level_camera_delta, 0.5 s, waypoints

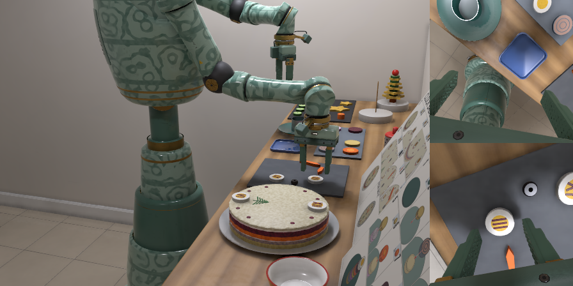R 262 493 1204, 0 100 0, -91 1 42, 55. L 224 319 1569, 0 100 0, 14 0 -99, 110. Base. Camera 1391, -1 32 95, 100 3 0

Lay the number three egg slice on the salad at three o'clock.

R500527499500500500492 L501500499 B500500500
